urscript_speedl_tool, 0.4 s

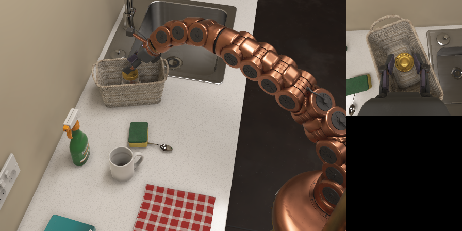R -142 1114 1210, -65 75 15, 22 -1 98, 49. Camera 1263, 1 76 66, 100 -2 0

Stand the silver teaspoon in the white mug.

speedl(in_tool([-0.027, -0.092, -0.103, -0.03, 0.03, 0.02]), a=5)
rq_move(64)
